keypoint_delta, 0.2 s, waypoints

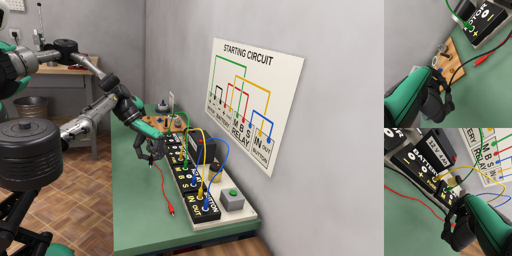R -89 406 613, 5 93 -36, 99 -1 12, 1, tips 18 35 106, 18 57 108, 7 45 63, -10 43 56, -22 42 51. L -222 417 953, -18 93 32, -87 0 -49, 0, tips 18 -37 106, 19 -59 107, 6 -45 63, -10 -43 56, -22 -42 51. Base. Camera 482, 4 41 91, 100 -9 0

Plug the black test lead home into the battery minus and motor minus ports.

R506473501483514561493514555t501506497i501494497m500500500r500500500l500500500 L497472517531516447521516445t501495498i501505497m500500500r500500500l500500500 B500500500
